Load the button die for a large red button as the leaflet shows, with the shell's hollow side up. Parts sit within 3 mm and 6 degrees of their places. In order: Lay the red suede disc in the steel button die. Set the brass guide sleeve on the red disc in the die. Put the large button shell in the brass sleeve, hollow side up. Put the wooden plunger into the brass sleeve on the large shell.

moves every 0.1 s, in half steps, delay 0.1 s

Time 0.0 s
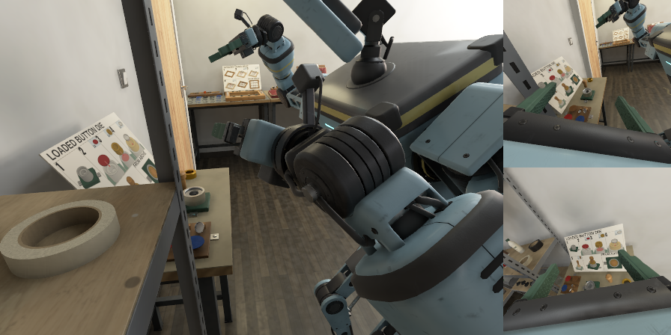C524 R470505481417535457462519590110e540545547 L496534355461516591586542529110e566570266

hold
B500501505
B498505516
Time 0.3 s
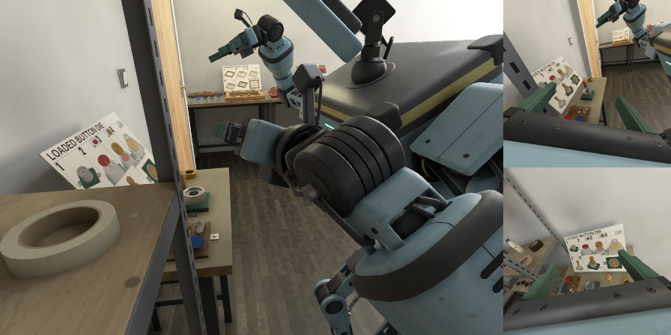C524 R469505481417535457461519590110e539545547 L497534355461516591586542529110e566570266

B496509532
B494513548
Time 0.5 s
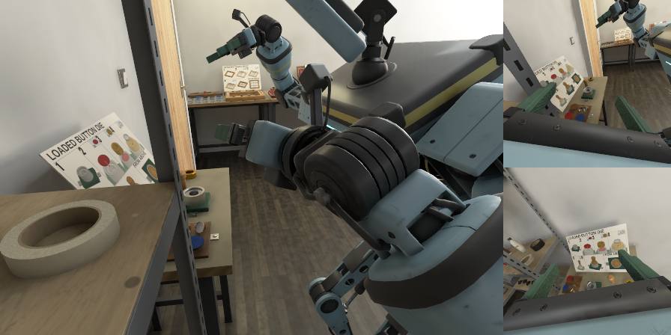C524 R467505474419535453457519588110e534545543 L500534350457517589585541533110e573570264

B493516560
B492518567
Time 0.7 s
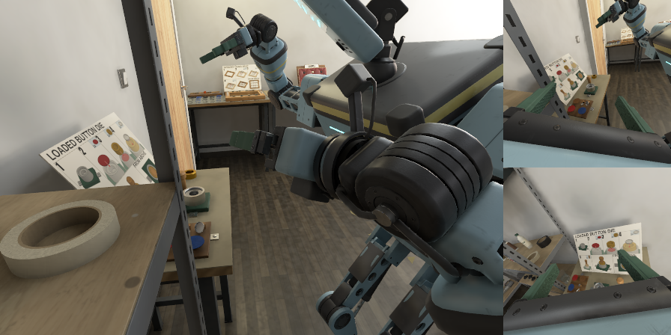C524 R464505460423535446450519584110e525545535 L508534339450516585582542540110e588570260

B491519570
B491519569
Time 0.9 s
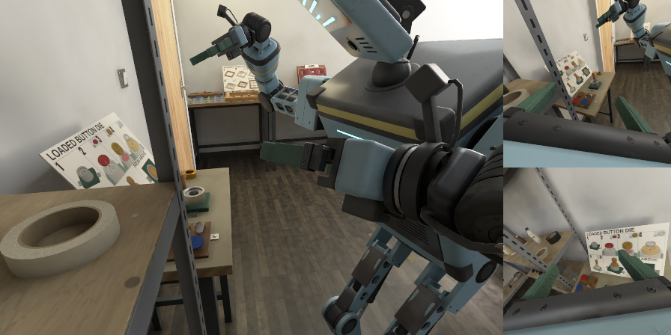C524 R462505443429535439441519579110e515545524 L518534327441516579577541549110e606570257

B492517564
B494515555
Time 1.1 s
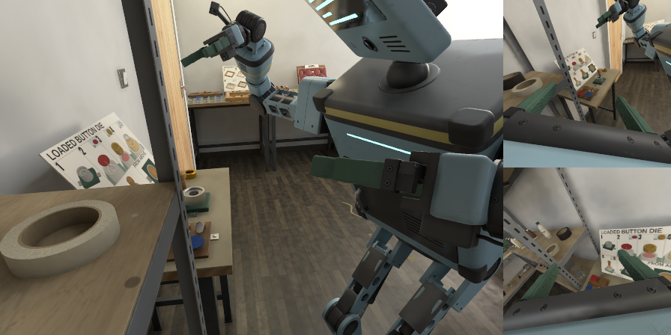C524 R462505426436535432434519573110e506545512 L529534317433516573572542556110e624570256

B495511543
B497507527
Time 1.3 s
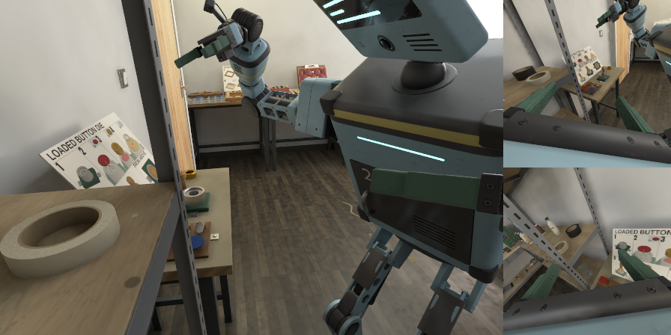C524 R462505415440535428429519568110e501545504 L537534310429516568568542561110e636570256

B499503511
hold
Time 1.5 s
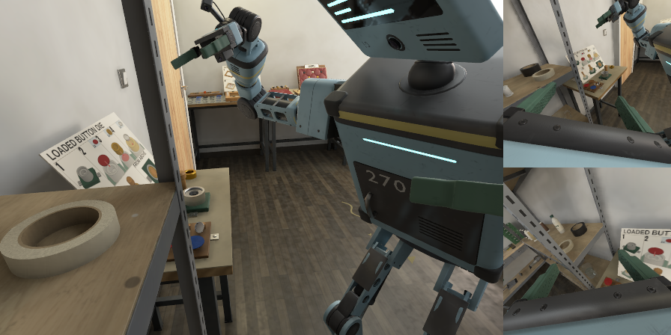C524 R463505412442535427427519566110e499545501 L540534308427516567566542562110e640570256

hold
hold
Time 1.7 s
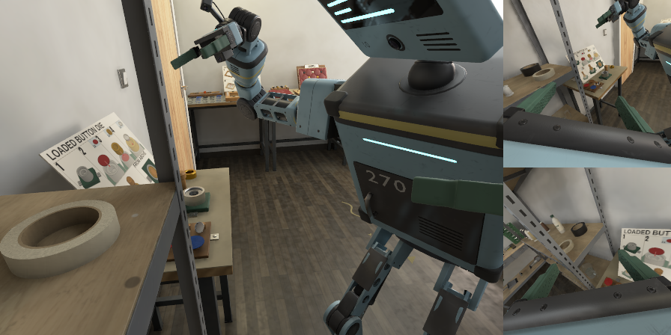C524 R462505412442535427428519566110e499545501 L539534309427516567566541562110e639570256

hold
hold
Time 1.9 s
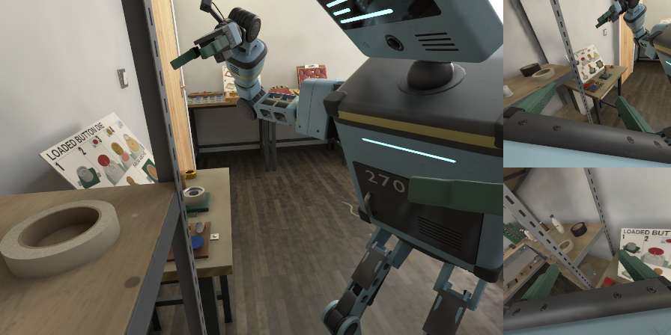C524 R463505412442535427428519566110e499545501 L539534309427516567566542562110e639570256

hold
hold
R493522490504502498460
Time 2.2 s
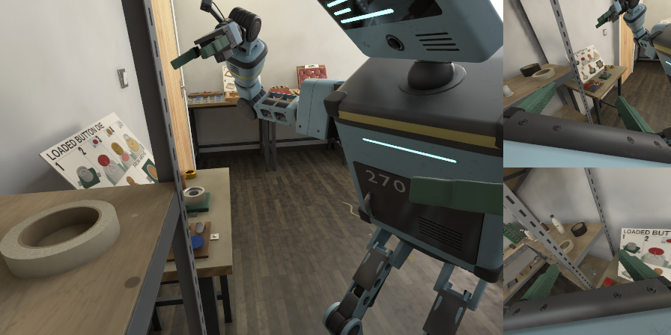C524 R463505412442535427428519566110e499545501 L539534309427516567566542562110e639570256

R484548479508504493460
R478574469513506489460
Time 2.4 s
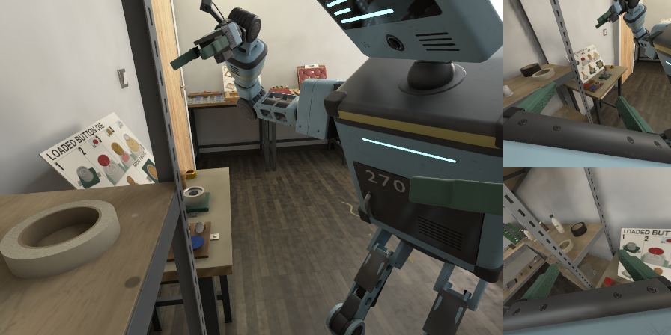C524 R462508411442537428428518567102e499545501 L539534309427516567566542562110e639570256

R473588464515506487467
R471598460517508485500
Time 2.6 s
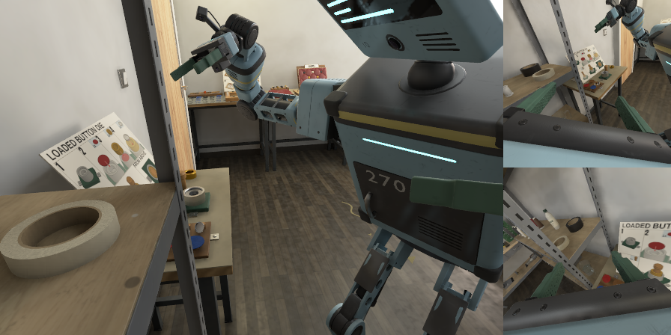C524 R459517407442544431431518570073e499545501 L539534309427516567566542562110e639570256

R469602460519508485500
R471602460519508485500
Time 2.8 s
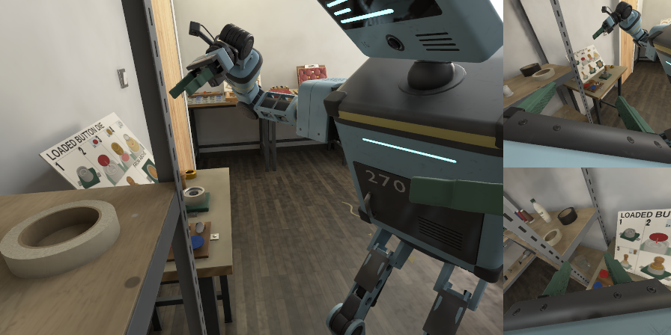C524 R455530402443553437435517574062e498542501 L539534309427516567566542562110e639570256

R471600460519508485500
R473600462519510483500
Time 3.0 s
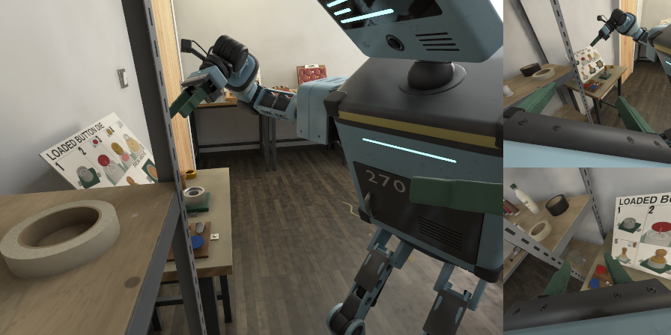C524 R453538399444559441437516576062e498536499 L539534309427516567566542562110e639570256

R473602462521510482500
R475602462521508482500e474412446
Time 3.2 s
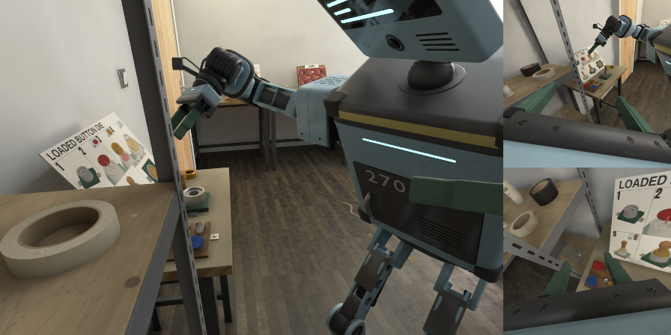C524 R450549395446566448441515579062e496526496 L539534309427516567566542562110e639570256

R475602462523510480500e465418428
R475602464523510480500
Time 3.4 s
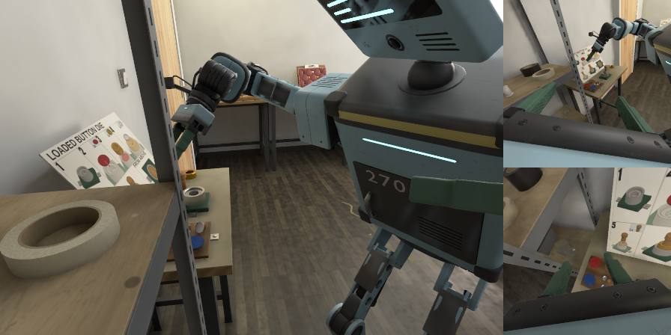C524 R447560391450574455444512582062e492517488 L539534309427516567566542562110e639570256

R475602464523510480500
R478600467525510480500
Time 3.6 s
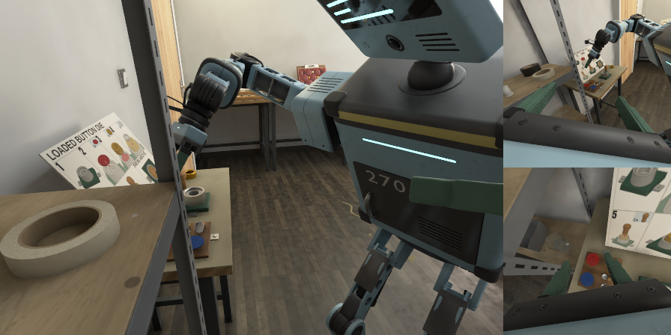C524 R445571388454581464449508585062e487511478 L539534309427516567566542562110e639570256

R482594471525510480500
R488572477519508483500
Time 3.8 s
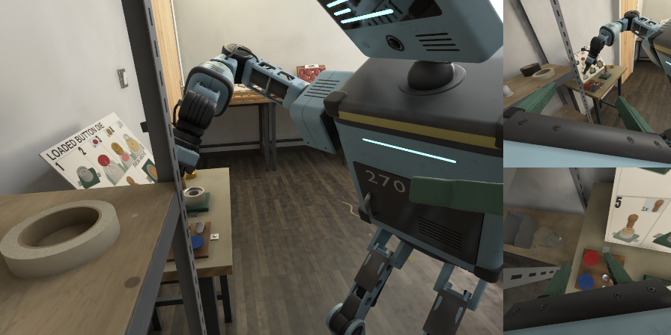C524 R442582385459587474452504588062e483508466 L539534309427516567566542562110e639570256

R493550484513506487500
R496524494
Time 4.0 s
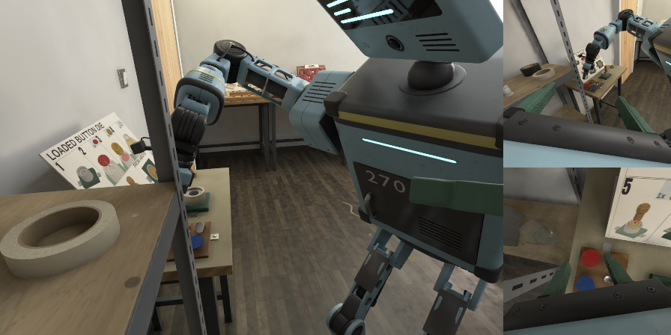C524 R441589382464591481455501589062e480507459 L539534309427516567566541562110e639570256

hold
hold
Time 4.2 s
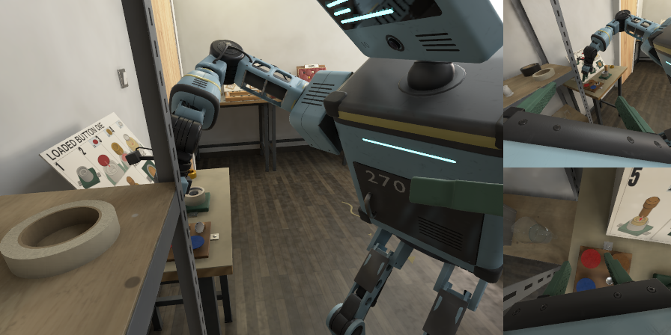C524 R441591382465592483456500590062e480508458 L539534309427516567566542562110e639570256

R500500500
hold
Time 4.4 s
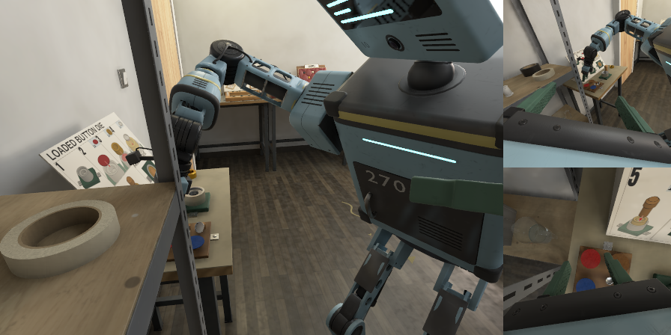C524 R441591382465592483456500590062e480508458 L539534309427516567566542562110e639570256

hold
hold
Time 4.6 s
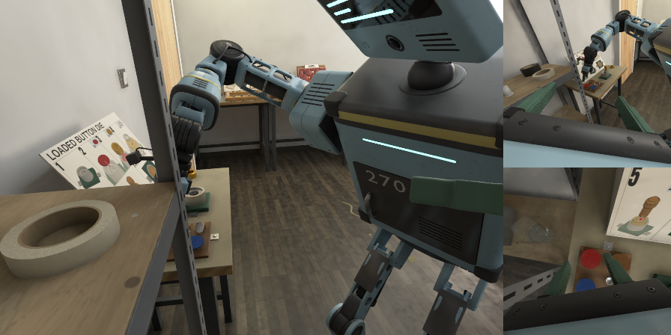C524 R441591382465592483456500590062e480508458 L539534309427516567566542562110e639570256

R500520500
R498542500
